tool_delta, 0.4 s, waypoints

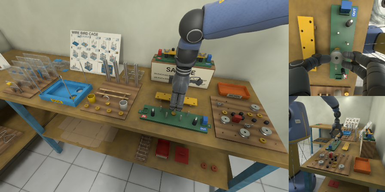R 153 457 453, 0 100 0, -27 0 -96, 28, tips 0 -27 159, 15 23 160, -15 23 160. Camera 543, 0 67 74, 100 0 0

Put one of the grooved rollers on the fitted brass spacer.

R500501512500499500485t500513494i500489495m500489495
